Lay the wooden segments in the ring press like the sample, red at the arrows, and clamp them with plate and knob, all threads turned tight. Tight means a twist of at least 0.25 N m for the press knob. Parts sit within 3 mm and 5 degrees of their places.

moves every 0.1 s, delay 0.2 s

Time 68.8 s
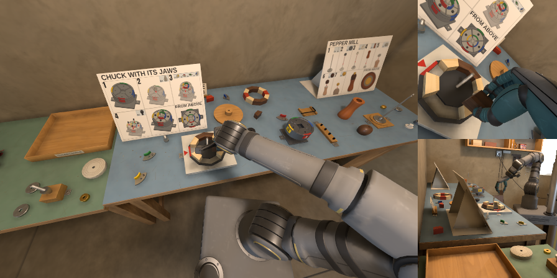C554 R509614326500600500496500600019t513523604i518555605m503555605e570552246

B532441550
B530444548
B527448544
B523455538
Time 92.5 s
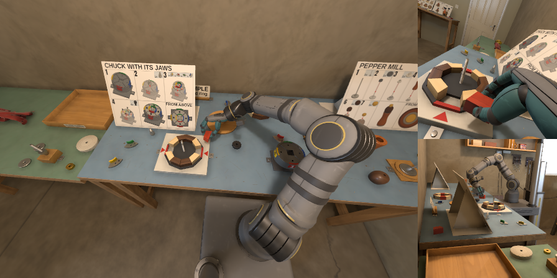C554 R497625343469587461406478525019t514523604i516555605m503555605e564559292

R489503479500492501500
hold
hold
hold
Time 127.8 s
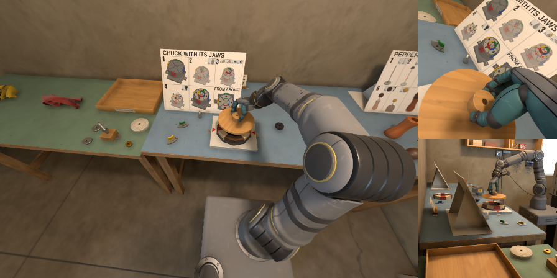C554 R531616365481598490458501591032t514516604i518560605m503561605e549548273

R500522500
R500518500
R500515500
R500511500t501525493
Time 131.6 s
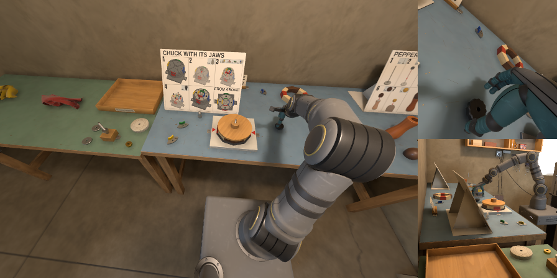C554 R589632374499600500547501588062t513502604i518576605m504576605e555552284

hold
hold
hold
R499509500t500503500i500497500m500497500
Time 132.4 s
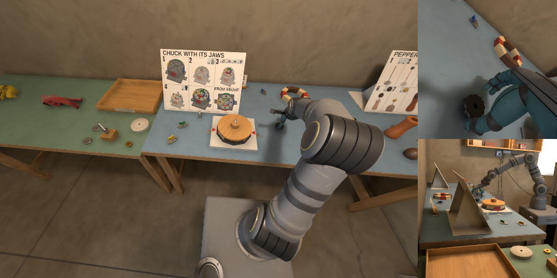C554 R591638374500600500550500587054t513505604i518572605m504572605e555553286

Rt500505500i500495500m500495500
R500503500t500504500i500495500m500495500
Rt500504500i500495500m500495500
Rt500504500i500495500m500495500
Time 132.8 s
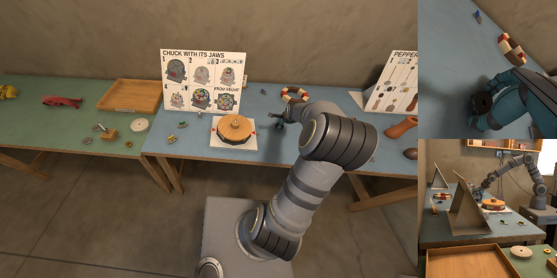C554 R591641374500600500550500587043t513511604i518566605m504566605e555554288

Rt500501500i500498500m500495500
Rt500504500i500497500m500499500
R500498500t501515498i499491498m500497499
R497489500500499500500t502526494i499485496m500494498
R494479499500496500500t502528493i499483496m500492498
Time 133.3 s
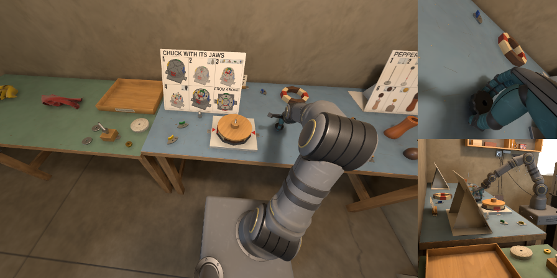C554 R591641374500600500550500587039t513511605i518563606m504563605e555554288

R487470498500487500500t502528492i499482495m500490497
R482467496500478500500i499481495m500489497
R477467496500469500500
R474469496500464500500e515495476
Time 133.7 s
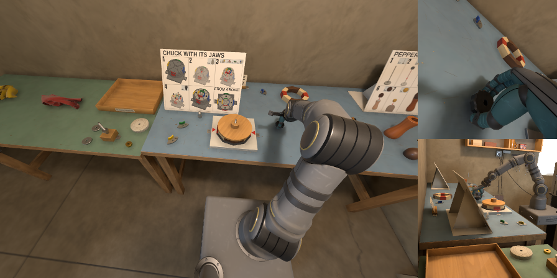C554 R589635373500600500544500590036t512514604i518563605m503563605e555552283

R473471497500461500500e516498481
R473473497501460501500e516500485
R473476496501459501500
R473478496501459501500
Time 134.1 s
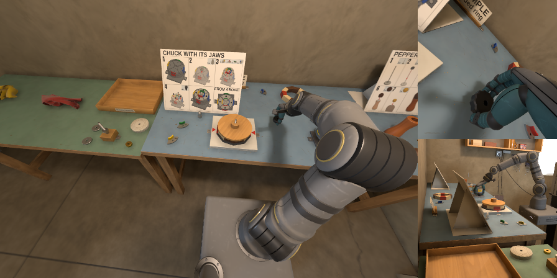C554 R581626372501600499508501600036t512514604i517563605m503563605e559551276

R473481496500459501500
R473483496500460501500
R473485496500460501500
R473487496500460501500
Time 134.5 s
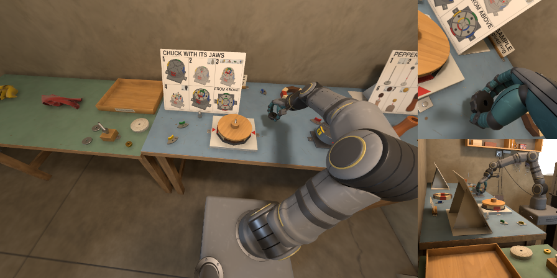C554 R573620371501600500466500594036t512514604i517563605m503563605e564552275

R472489496500460501500
R472491496500460501500
R471493495500460501500
R470494495500460500500
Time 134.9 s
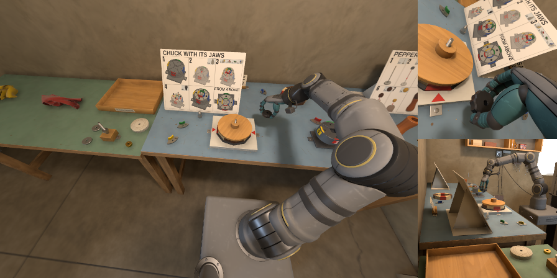C554 R564616370500600500429500571036t512514604i517563605m503563605e569555279

R469496495500460500500
R468497495500460500500
R467498495499460500500
R467498494499461500500
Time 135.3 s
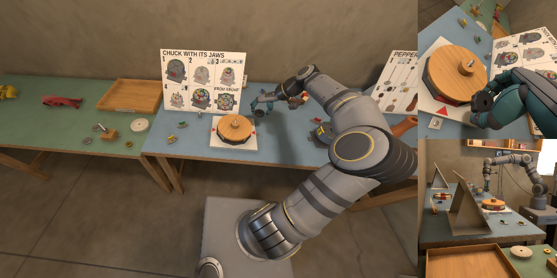C554 R554614368500600500406500534036t512514604i517563605m503563605e572560286

R466498494499462500500
R466498494500464500500
R467498495500468500500
R469499495500472500500
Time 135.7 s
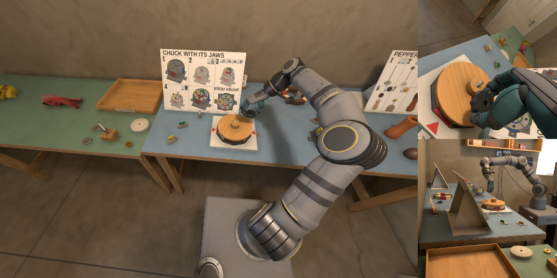C554 R544613366500600500400500493036t512514604i517563605m503563605e571565294

R474499496500478501500
R479499496500483500500
R487499498
R493499498
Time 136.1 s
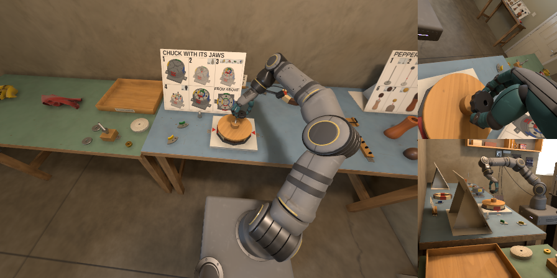C554 R534613365500600500407500464036t512514604i517563605m503563605e568568300

hold
hold
hold
hold
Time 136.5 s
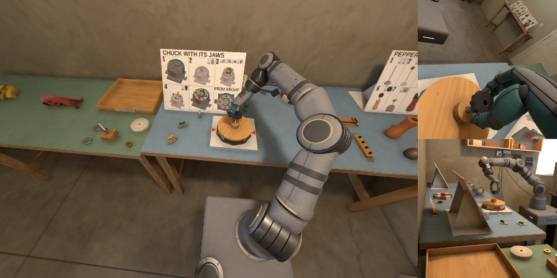C554 R532613364500600500409501458036t512514604i517563605m503563605e567569301

R501501500
R500503501499500501500t501527493
R500506501
R500507501
R500507500
R500506500
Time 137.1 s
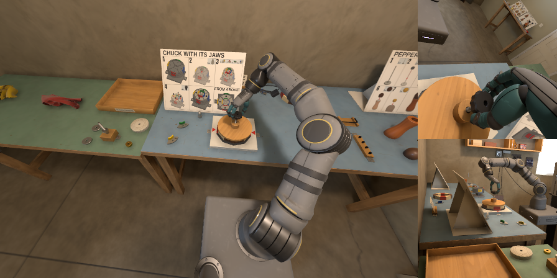C554 R532614365500600500409500458036t511514604i517562605m503563605e567569302

R500506500
R500505500
R500506500
R501506500
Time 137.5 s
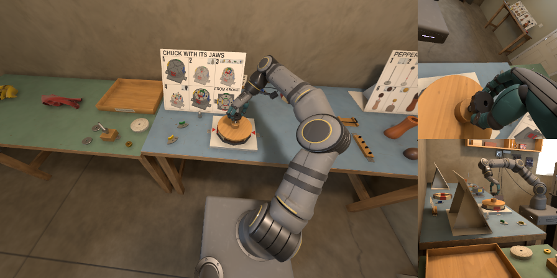C554 R531616365500600499409499458036t511514604i517562605m503563605e567570302

R501507500
R501507500
R501507500500503500500
R501506501500510500500
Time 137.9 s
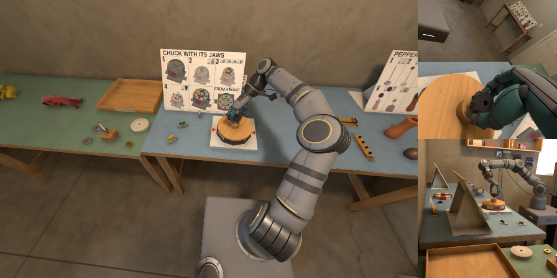C554 R531618365500600499409499458036t511514604i517562605m503563605e568570302

R500504501500517500500
R500502501500522500500
R501501501500524500500
R501500501500494500500
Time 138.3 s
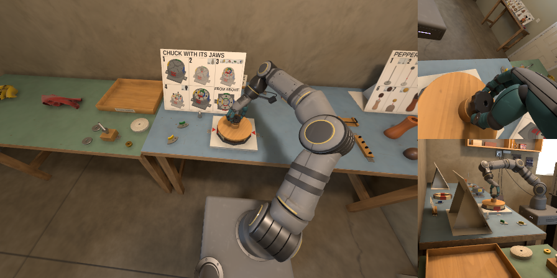C554 R531620365500600499405499468036t511514604i518562605m503563605e569568299

Rt503528492
R501500501
hold
hold
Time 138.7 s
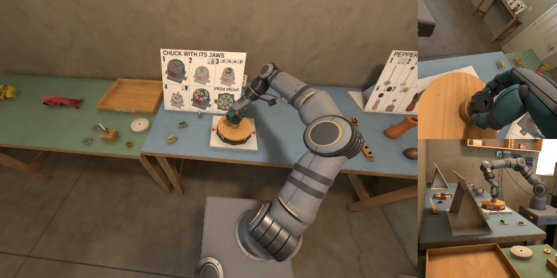C554 R531620365500600499405500469036t512514604i517562605m503563605e569568300

hold
R501500500500503500500
R501500500500510500500
R500500500500517500500
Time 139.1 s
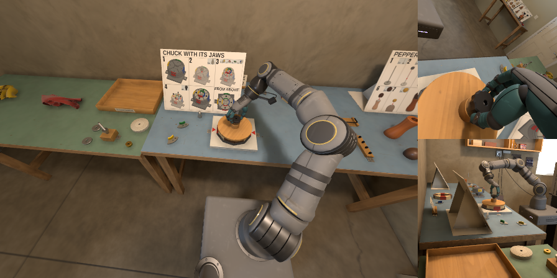C554 R531620365500600499406500466036t512514604i517562605m503563605e569568300

R500500501500522500500
R500500501500524500500
R500501501500525501500
R500501501500526501500
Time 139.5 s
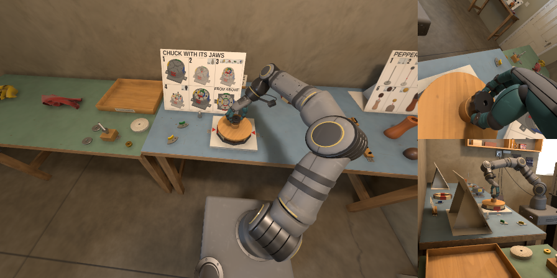C554 R531620365500600500401500486036t511514604i518562605m503563605e569564295

R500501501500526501500
R500501501500525500500
R500501501500523500500
R500501501500519500500
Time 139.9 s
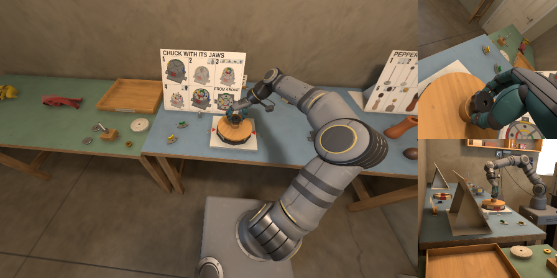C554 R531620365499600500401499513036t511514604i518562605m503563605e568559289

hold
hold
hold
Rt504528492
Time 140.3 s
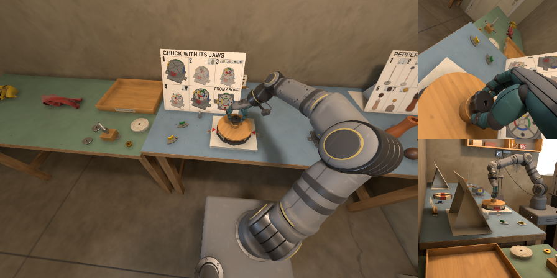C554 R531620365499600500404499529036t511514604i518562605m503563605e566556285

hold
hold
Rt502516497i500490498m500494498
Rt500501500i500499500m500499500
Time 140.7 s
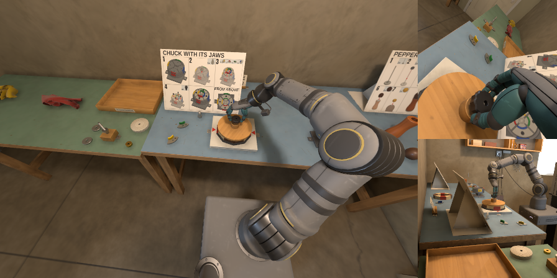C554 R531620365499600500404499529037t512513604i518563605m503563605e566556284

Rt500499500i500501500m500501500
Rt500499500i500502500m500502500
Rt500499500i500502500m500502500
Rt500498500i500502500m500503500
Rt500493500i500507500m500507500
Rt501491500i500510500m500510500
